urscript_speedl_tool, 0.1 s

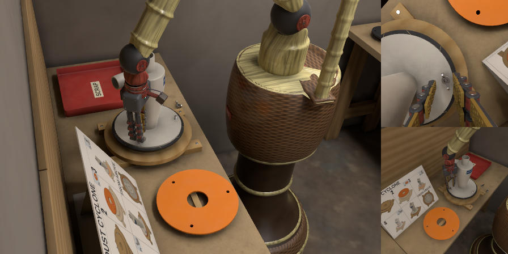R -120 868 982, 1 100 7, -32 7 -95, 32. Camera 992, 3 65 76, 100 -5 0

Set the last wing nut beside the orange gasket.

speedl(in_tool([0.000, 0.006, 0.026, 0.09, -0.01, -0.43]), a=5)
rq_move(193)
